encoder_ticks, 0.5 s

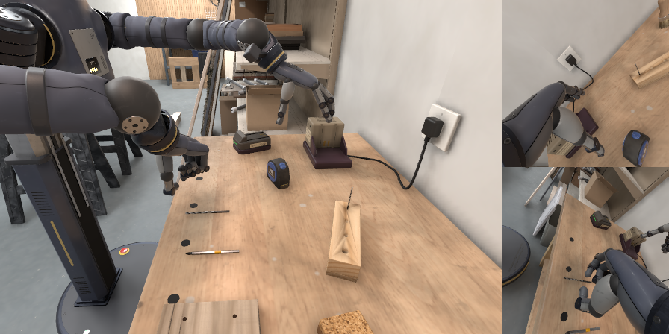R joints 64 91 -76 118 115 -53 -54, 384 -330 974, 0 0 -100, 36 93 0, 10, tips 17 27 106, 19 61 106, 6 43 74, -10 40 65, -21 39 59. L joints 87 -7 -86 59 49 -64 57, 659 -165 1051, 13 -4 -99, -95 29 -14, 96, tips 15 12 123, 21 -106 124, 4 -106 125, -13 -107 122, -28 -104 102. Torso joints 732. Camera 498 -781 1269, 4 87 -49, 100 -5 -1
2773,3089,1181,3395,3351,1442,1435,10,17,27,106,19,61,106,6,43,74,-10,40,65,-21,39,59,3043,1963,1067,2717,2607,1315,2697,96,15,12,123,21,-106,124,4,-106,125,-13,-107,122,-28,-104,102,732

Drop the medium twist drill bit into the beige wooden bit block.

2705,2938,1148,3292,3339,1411,1224,6,18,30,106,18,63,108,6,43,75,-10,40,66,-21,40,59,3043,1963,1067,2720,2605,1315,2701,96,15,12,123,21,-106,124,4,-106,125,-13,-107,122,-28,-104,102,732
